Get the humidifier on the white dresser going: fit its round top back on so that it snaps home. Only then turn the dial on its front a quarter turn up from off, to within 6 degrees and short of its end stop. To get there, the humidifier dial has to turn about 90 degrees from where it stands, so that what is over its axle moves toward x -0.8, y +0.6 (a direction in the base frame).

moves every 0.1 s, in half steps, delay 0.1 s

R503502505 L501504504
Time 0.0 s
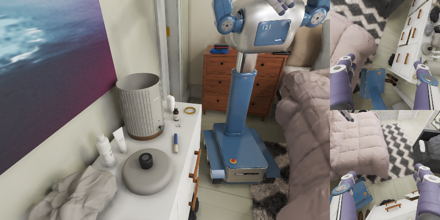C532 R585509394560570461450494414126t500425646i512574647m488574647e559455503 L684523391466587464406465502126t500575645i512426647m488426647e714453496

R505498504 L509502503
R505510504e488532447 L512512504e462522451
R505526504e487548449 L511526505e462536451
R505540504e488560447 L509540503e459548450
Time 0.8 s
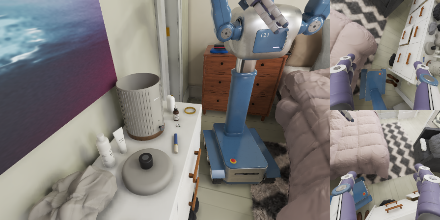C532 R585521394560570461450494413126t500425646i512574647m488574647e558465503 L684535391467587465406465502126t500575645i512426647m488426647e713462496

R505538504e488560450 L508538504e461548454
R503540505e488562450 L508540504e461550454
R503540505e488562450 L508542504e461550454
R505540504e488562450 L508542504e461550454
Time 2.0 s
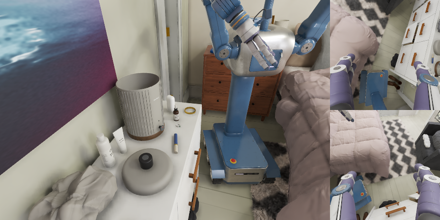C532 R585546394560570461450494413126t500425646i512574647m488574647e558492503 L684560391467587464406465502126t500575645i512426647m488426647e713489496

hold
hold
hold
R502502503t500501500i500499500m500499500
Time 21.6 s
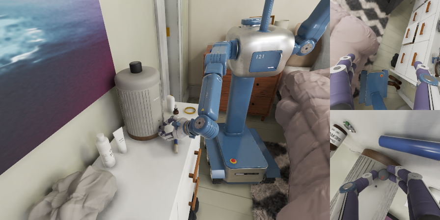C532 R490623405433546558466550421021t500475646i512511647m488515647e557561445 L685560391467587465406465502126t500575645i512426647m488426647e713490496

Ri500495500
Rt500502500i500499500m500499500
Rt500507498i500496498m500495498
Rt500510497i500494497m500493498
Rt500508497i500495497
R513514537504500499500t500509497i500495498m500493498
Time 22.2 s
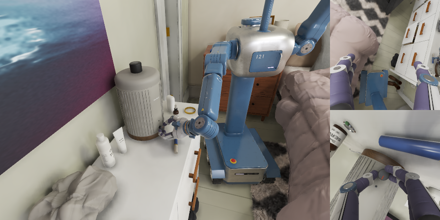C532 R490623405433546558466550421017t500477645i512507646m488515646e557561445 L685560391467587464406465502126t500575645i512426647m488426647e713490496

R512514535498502504500t500510497i500495498m500492497
R513512533490502507500t500512496i500495498m500491496
R511510531485502510500t500513496i500494498m500490496
R509508528477504513500t500515495i500494497m500489496
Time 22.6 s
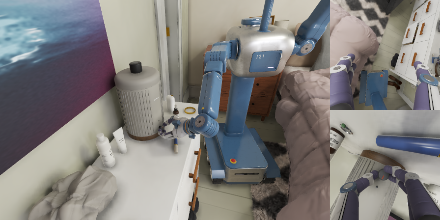C532 R490623405431548555463543417015t500477645i512505645m488514646e556557445 L685560391467587465406465502126t500575645i512426647m488426647e713490496

R509506523473506514500
R505504518471504515500i500492497m500487495
R505502514469504514500t500514495i500493497
R503500512467504515500
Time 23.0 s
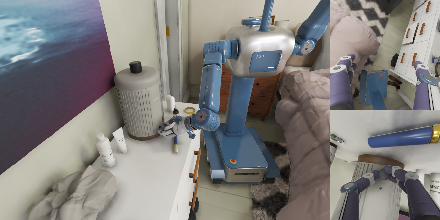C532 R490622405428551546457520412014t500478645i512505645m488515646e555547448 L685560391467587465406465502126t500575645i512426647m488426647e713490496

R503500512469504514500t500513495i500496498
R502500511469504514500t500508498i500499500m500490497
R502500511467502515500t500503499i500503501m500492497
R501500509467502515500
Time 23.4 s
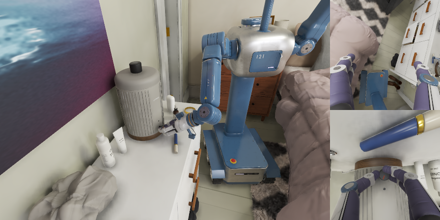C532 R491622405423553535455494411012t500480644i512503645m488515647e554540451 L685560391467587465406465502126t500575645i512426647m488426647e713490496

R501500509466502514500t500503499i500501500m500492497
R501500509469500514500
R501500509469500514500m500492498
R501500509469500514500
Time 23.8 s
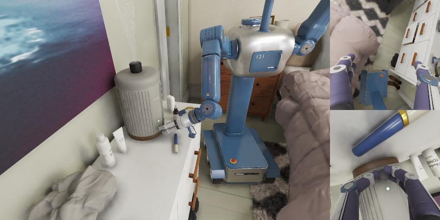C532 R491622405417552522457468416014t500479645i512505645m488515646e553534454 L685560391467587465406465502126t500575645i512426647m488426647e713490496

R501502509466498514500i500499500
R500502510467498515500
R500502510467498515500
R498502508467498515500
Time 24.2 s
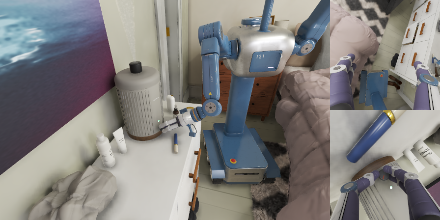C532 R491622405412547509463445426013t500479645i512504645m488515647e551532456 L685560391467587465406465502126t500575645i512426647m488426647e713490496

R498502508469496514500
R501502509470496516500
R500502510471496515500
R498502508477498513500t500504499i500499499m500490496
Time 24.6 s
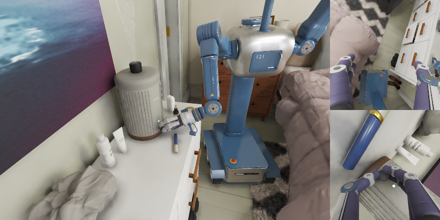C532 R491622405407538497472425440013t500479645i512503645m488516647e550531457 L685560391467587465406465502126t500575645i512426647m488426647e713490496

R498500508481498511500t500505499i500498499m500489496
R501500509486498507500t500506499m500488496
R500500510490500507500t500507498i500498499m500488495
R498500508t500507498i500497499m500487495
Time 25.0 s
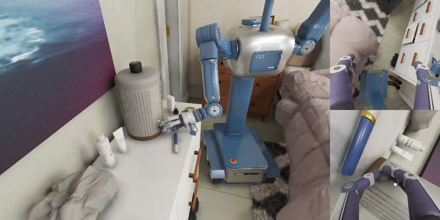C532 R491622405405530489479415451012t500480645i512502644m488516647e549533456 L685560391467587465406465502126t500575645i512426647m488426647e713490496

Rt500508498i500497499m500485495
R500500507500500500500t500509497i500497499m500485494
Rt500510497i500497499m500484494
Rt500511497i500497499m500483493
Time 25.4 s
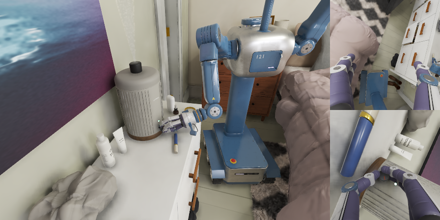C532 R491622405405528488480414453010t500480645i512499643m488516647e549534456 L685560391467587465406465502126t500575645i512426647m488426647e713490496

Rt500508497i500498499m500486495
Rt500503499i500501500m500495498
R499500506t500498500i500503501m500501500
Rt500496500i500505501m500503500
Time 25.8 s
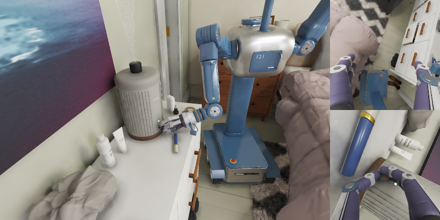C532 R491622405405528488480414453009t500481645i512497642m488516647e549533456 L685560391467587465406465502126t500575645i512426647m488426647e713490496

R501498504t500494500i500507501m500505500
Rt500488500i500519502m500510499
Rt500491500i500520502m500508499
R503498505506502498500t500498500i500520502m500505499
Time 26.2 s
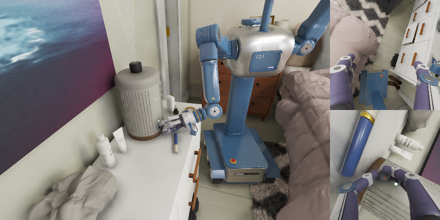C532 R491622405405528488480414453022t500474645i512505644m488522647e549534456 L685560391467587464406465502126t500575645i512426647m488426647e713490496

R502498503511502495500t500503501i500513502m500501500
R502498503518504490500
R501498504524506489500
R501498504527506486500t500501500
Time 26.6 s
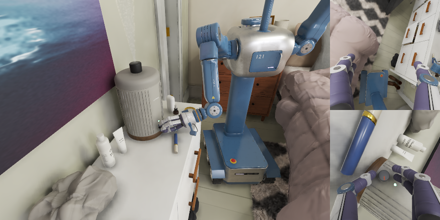C532 R491622405406533492476419447036t500472646i512524646m488526647e549533456 L685560391467587464406465502126t500575645i512426647m488426647e713490496

R501498504530504484500i500501500
R502498503533504485500
R502498503533504485500
R502498503531504486500
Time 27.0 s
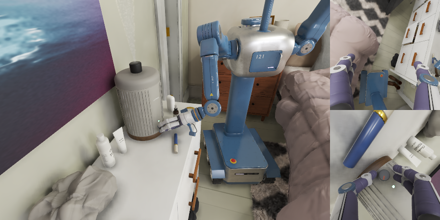C532 R490622405410543503467435432036t500473646i512526647m488526647e550531456 L685560391467587464406465502126t500575645i512426647m488426647e713490496

R501498504533504485500
R501500504533504485500
R501500504531502486500
R502498506531502486500
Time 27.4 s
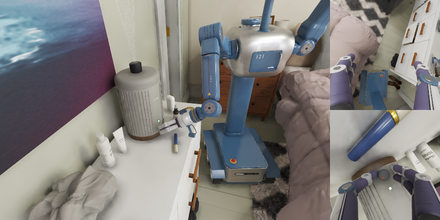C532 R490622405415550517459457420036t500473646i512526647m488526647e552533455 L685560391467587464406465502126t500575645i512426647m488426647e713490496

R503498508531502486500
R502498506527500489500
R502500506522500493500
R502498506515500494500
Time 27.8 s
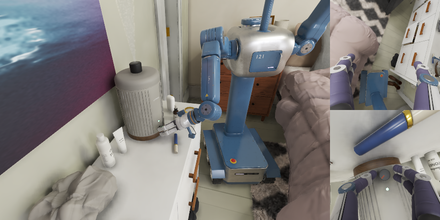C532 R490622405420553528455479413036t500473646i512526647m488526647e553536452 L685560391467587464406465502126t500575645i512426647m488426647e713490496

R502500506509500496500
R501498509
hold
hold
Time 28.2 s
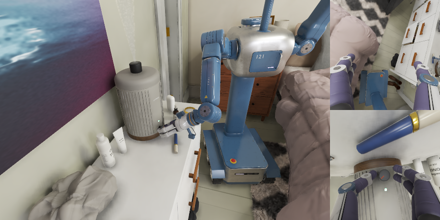C532 R490622405422553532455488412036t500473646i512526647m488526647e553538451 L685560391467587464406465502126t500575645i512426647m488426647e713490496

hold
Rt500505500i500495500m500495500
hold
Rt500505500i500495500m500495500
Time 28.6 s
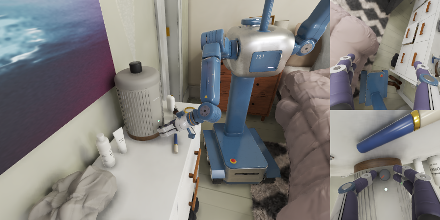C532 R490622405422553532455488412034t500474646i512525647m488525647e553538452 L685560391467587464406465502126t500575645i512426647m488426647e713490496

Rt500505500i500495500m500495500
Rt500501500i500495500m500495500
Ri500495500m500495500
Ri500495500m500494500
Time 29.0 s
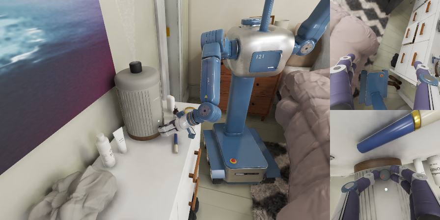C532 R490622405422553532455488412024t500478646i512519647m488519647e553538452 L685560391467587464406465502126t500575645i512426647m488426647e713490496

Ri500495500m500500499
Ri500495500
Ri500495500m500501499
Ri500495500
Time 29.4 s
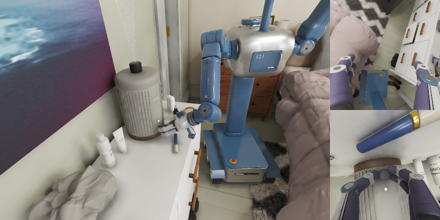C532 R490622405422553532455488412021t500477646i512513647m488518647e553538452 L685560391467587465406465502126t500575645i512426647m488426647e713490496

Ri500495500
Ri500495500
Ri500495500
Rt500506498i500497498m500497499
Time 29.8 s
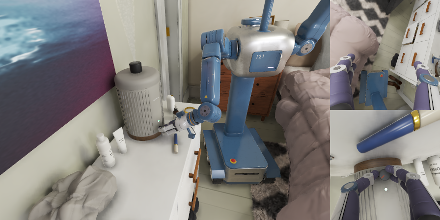C532 R490622405422553532455488412019t500477646i512508647m488519646e553538452 L685560391467587464406465502126t500575645i512426647m488426647e713490496

Rt500510497i500495497m500494498
Rt500508498i500497498m500495499
Rt500508497m500494498
Rt500509497i500498499m500493498
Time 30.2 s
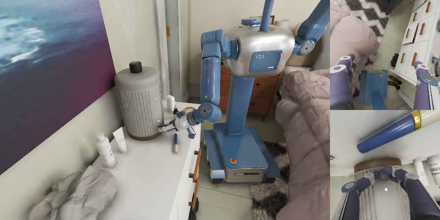C532 R490622405422553532455488412014t500480645i512505645m488518646e553538452 L685560391467587464406465502126t500575645i512426647m488426647e713490496

Rt500511496i500497498m500492497
R502498506498500501500t500512495i500496498m500491497
R502498506493500505500t500514495i500496499m500489497
R502498506487502506500m500489496
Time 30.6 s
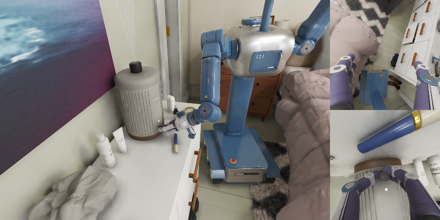C532 R490622405422553532455487412013t500480645i512503644m488518646e553538452 L685560391467587464406465502126t500575645i512426647m488426647e713490496

R502498506481502508500t500514495m500488496
R502498506473500511500t500514495i500497499m500486495
R502498506470500513500
R502498506470500513500i500495497
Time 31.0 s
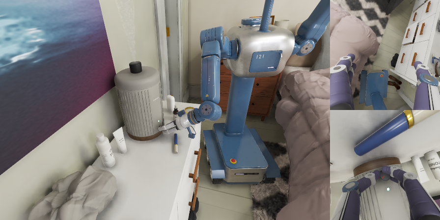C532 R490622405419553525456473414010t500482645i512501644m488518646e553535453 L685560391467587465406465502126t500575645i512426647m488426647e713490496

R502498506469500514500
R502498506469498514500
R502498506471498515500
R502498506475498512500
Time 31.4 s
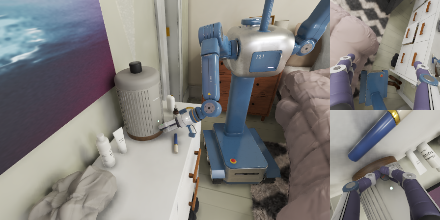C532 R490622405414549513460451422008t500482645i512497641m488518646e551532455 L685560391467587465406465502126t500575645i512426647m488426647e713490496

R503498508478498510500
R503498508484500508500t500511496i500501501m500487496
R502498506487500506500t500510497i500502502m500488496
R502498506t500508497i500503502m500489496
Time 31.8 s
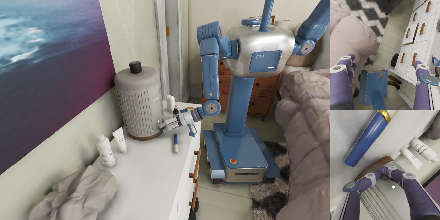C532 R490622405410544505466437431008t500482645i512496641m488518646e551531456 L685560391467588465406465502126t500575645i512426647m488426647e713490496

Rt500510496i500501501m500488496
Rt500512495i500499499m500487495
Rt500514495i500498499m500486495
Rt500513495
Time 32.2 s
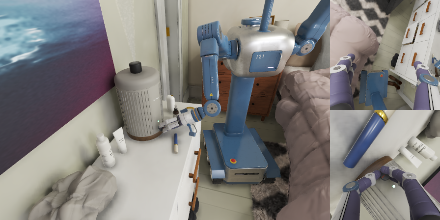C532 R490622405410543503467434432009t500482645i512498643m488518646e550531456 L685560391467587465406465502126t500575645i512426647m488426647e713490496

R500498507497500502500i500498499
R500498507493500505500t500513495m500485495
R502498506493500505500
R502498506493500505500
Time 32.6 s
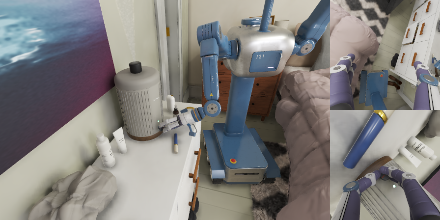C532 R490622405409542502468432434007t500482645i512496642m488518646e550531456 L685560391467587465406465502126t500575645i512426647m488426647e713490496

hold
hold
R502498506t500510496m500489496
Rt500503499m500496499
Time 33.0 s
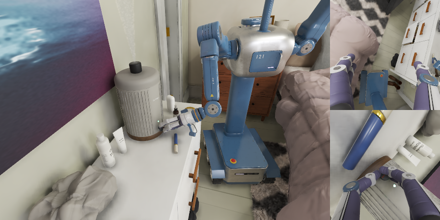C532 R490622405408540500469430436007t500482645i512496642m488518646e550532456 L685560391467587465406465502126t500575645i512426647m488426647e713490496

R503498505t500499500i500501500m500501500
Rt500497500i500504500m500503500
R503498505t500496500i500506501m500505500
R506498505t500483500i500530504m500517500
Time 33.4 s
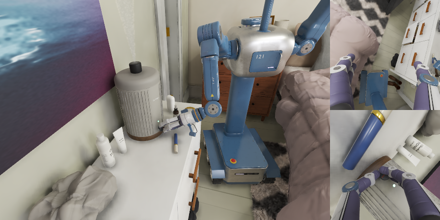C532 R491622405408540500469430436011t500480645i512497641m488519647e551532456 L685560391467587464406465502126t500575645i512426647m488426647e713490496

R511494505t500471500i500537505m500526500
R516488506t500476500i500540504m500523500
R526480506t500487499i500527501m500514499
R533470506i500516500
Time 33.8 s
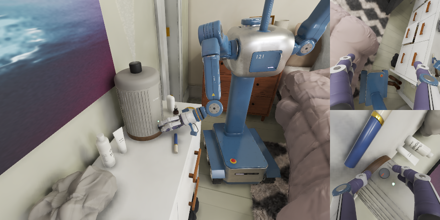C532 R492621404408540500469430436061t500456646i512530647m488540647e552530456 L685560391467587465406465502126t500575645i512426647m488426647e713490496

R538458506m500502500
R541452506
R539446505i500502500
R538446506
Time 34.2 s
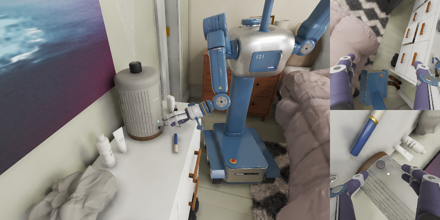C532 R499613405408540500469430436075t500453645i512545647m488546647e557524458 L685560391467587465406465502126t500575645i512426647m488426647e713490496

R534450504499500498500t500500501
R529456504
R522464504500500500500
R518470502
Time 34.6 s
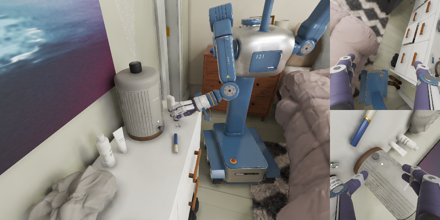C532 R506603405409541500469430436076t500453646i512546647m488546647e563516462 L685560391467587465406465502126t500575645i512426647m488426647e713490496

R514482503
R509488503
hold
hold
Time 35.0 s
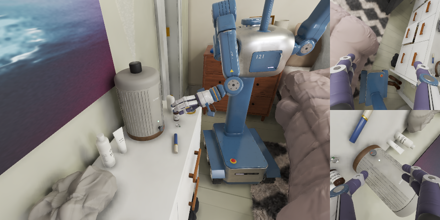C532 R508598405408540500469430436076t500453646i512546647m488546647e565513464 L685560391467587465406465502126t500575645i512426647m488426647e713490496

R504500502
hold
hold
hold
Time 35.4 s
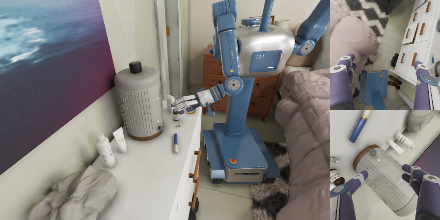C532 R508598405408540500469430436076t500453646i512546647m488546647e566513464 L685560391467587464406465502126t500575645i512426647m488426647e713490496

hold
hold
hold
hold
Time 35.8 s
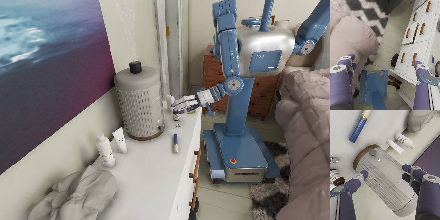C532 R508598405408540500469430436076t500453646i512546647m488546647e566513464 L685560391467587464406465502126t500575645i512426647m488426647e713490496

hold
hold
hold
hold
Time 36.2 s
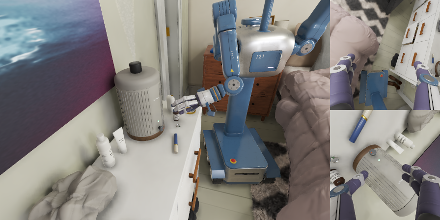C532 R508598405408540500469430436076t500453646i512546647m488546647e566513464 L685560391467587464406465502126t500575645i512426647m488426647e713490496

hold
hold
hold
hold
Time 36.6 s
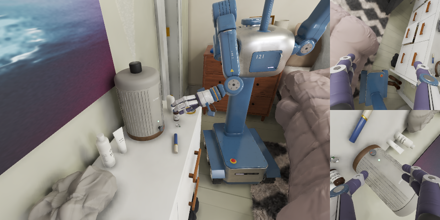C532 R508598405408540500469430436076t500453646i512546647m488546647e566513464 L685560391467587464406465502126t500575645i512426647m488426647e713490496

done
